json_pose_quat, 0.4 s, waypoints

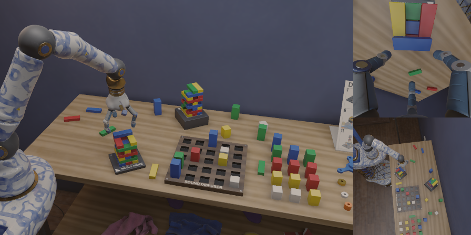R 437 -233 142, 8 7 -99, -13 99 5, 99, tips 0 -57 147, 50 29 147, -50 29 147. Base. Camera -642 -711 915, 82 18 -54, 22 -98 0
{"arm": {"position": [0.437, -0.233, 0.142], "rotation": [0.043, -0.063, 0.997, 0.030], "gripper": 0.099, "thumb": [0.000, -0.057, 0.147], "index": [0.050, 0.029, 0.147], "middle": [-0.050, 0.029, 0.147]}, "base": [0.000, 0.000, 0.000]}

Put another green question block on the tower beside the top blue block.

{"arm": {"position": [0.540, -0.129, 0.086], "rotation": [0.005, -0.214, 0.977, 0.010], "gripper": 0.100, "thumb": [0.000, -0.058, 0.147], "index": [0.051, 0.030, 0.147], "middle": [-0.050, 0.028, 0.146]}}
